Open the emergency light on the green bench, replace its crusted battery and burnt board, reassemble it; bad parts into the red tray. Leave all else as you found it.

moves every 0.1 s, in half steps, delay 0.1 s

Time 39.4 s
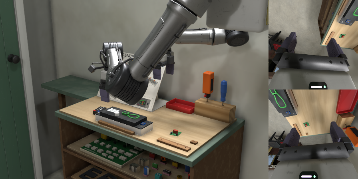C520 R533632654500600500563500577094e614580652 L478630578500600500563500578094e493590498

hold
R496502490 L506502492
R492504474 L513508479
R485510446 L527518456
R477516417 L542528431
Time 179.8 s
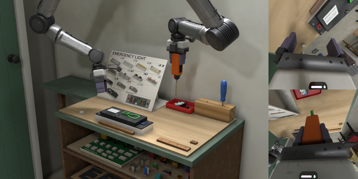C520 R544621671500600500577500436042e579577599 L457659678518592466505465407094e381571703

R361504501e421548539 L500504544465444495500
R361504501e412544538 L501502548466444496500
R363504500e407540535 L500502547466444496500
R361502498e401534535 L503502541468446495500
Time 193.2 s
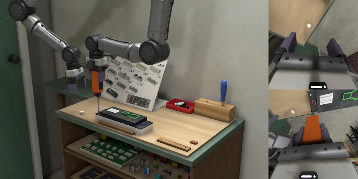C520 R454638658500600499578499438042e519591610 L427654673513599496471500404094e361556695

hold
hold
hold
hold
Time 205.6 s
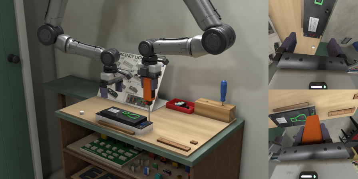C520 R515638627500600500579500438042e577573578 L469655656500600500437500422086e394583683

R512466507 L425536546500500500462
R526446516 L416542551
R550442527 L411546554
R571448538e553464516 L409546552
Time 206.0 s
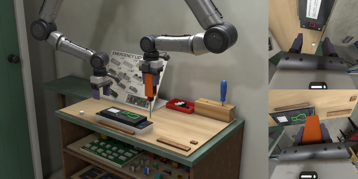C520 R519630630500600500580500440042e582570579 L452663666500600500437500422050e383577690

R590464547e562456519 L411544554500502500500
R603480554e559454519 L412544552
R607492556500502500500e553454516 L419540548
R609496554500504497500e548456516 L432534539
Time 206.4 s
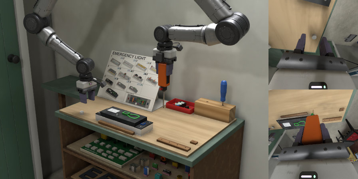C520 R535624638500600500580500440042e592563582 L436671675500600500436500423044e377571695

R610496553 L452524528
R610496556500502500500 L468516519
R611496554500502500500 L487508509
R610496556501504499500
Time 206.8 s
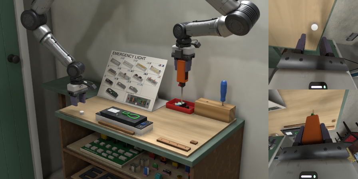C520 R558623650500600499579499439042e601554585 L424676681500600500436500423044e374568698

R604496553 L500500500
R595496548500502500500
R571496535 L500500500
R546498523
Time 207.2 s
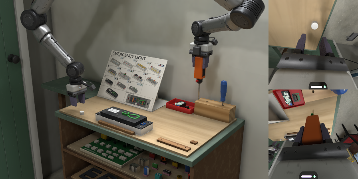C520 R581623662500600499577500437042e606549590 L424677682500600500436500423044e374568698

R521498511
R507498504
hold
hold
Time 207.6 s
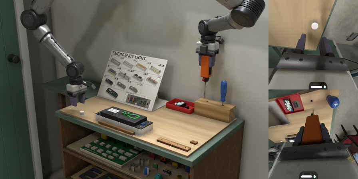C520 R586622665500600500578499437042e606548591 L424677682500600500436500423044e374568698

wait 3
R507502510 L504508496
R516506520 L510518490
R526510531 L516530488
R529516531e500506530 L517538489
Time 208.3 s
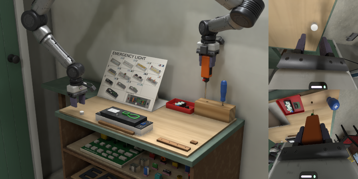C520 R588624667500600500578499437042e606550594 L425679681500600500436500423044e376570696

R519522523 L510540493
R510524510 L503534497
R501524501 L499524499
R500522500 L500516500
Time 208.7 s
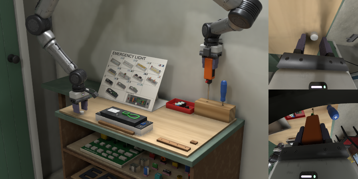C520 R591628671500600500578499437042e605551597 L427686679500600500436500423044e381574694

R501516501 L503508500
R500514500
R501510499 L500500500
R501508499 L500500500
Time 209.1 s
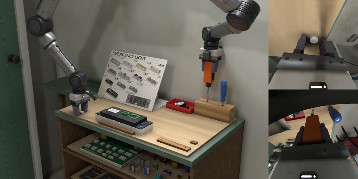C520 R591632672500600500578500437042e604553598 L427688679500600500436500423044e382575693

hold
hold
hold
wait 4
R503506500
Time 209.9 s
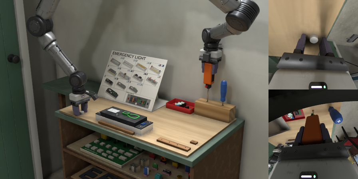C520 R591633671500600500578500437042e604554598 L427688679500600500436500423044e382575693

R503518500
R501534499
R501544499
R501544499
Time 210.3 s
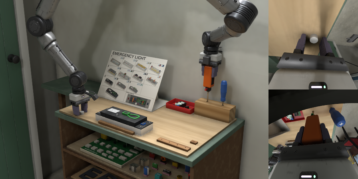C520 R591639671499600500577500437042e602555599 L427688679500600500436500423044e382575693

R503532500
R503518500
R503508500
hold
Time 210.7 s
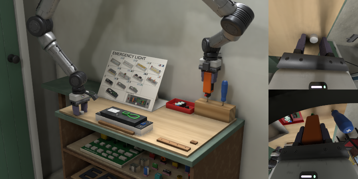C520 R591645671499600500577500437042e600559601 L427688679500600500436500423044e382575693

hold
R503500500500500497520 L501500499500500500460
L500500500500500500460
L501500501500500500460
L501500501
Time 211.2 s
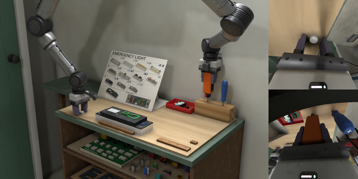C520 R591646671500600500578500437042e599559601 L427688679500600500436500423044e382575693

R499500499
L499500499500500500464
hold
hold
